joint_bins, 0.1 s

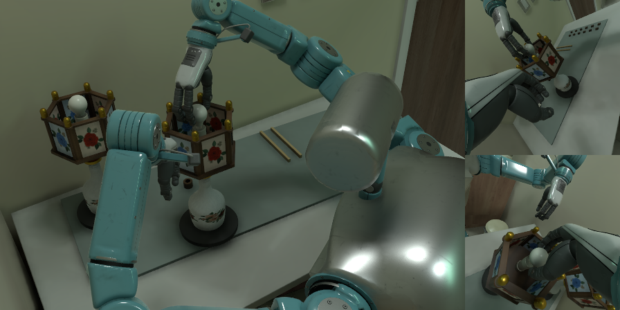R joints 136 17 -73 57 123 -95 -33, 563 -55 351, -1 -2 -100, 4 100 -2, 47, tips 15 16 125, 24 78 126, 7 78 125. L joints 122 42 -54 101 106 -94 8, 499 140 312, 0 0 -100, -50 87 0, 24, tips 15 -27 124, 24 -66 125, 6 -66 125. Torso joints 115. Base. Camera 2 682 927, 43 -67 -60, -86 -51 -5

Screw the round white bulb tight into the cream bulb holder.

129 116 131 105 129 112 102 125 128 128 128 128 128 128 128 128 128 128 128 128 128 128 128 128 63 128 128 128 128 128 128 128 128 128 128 128 128 128
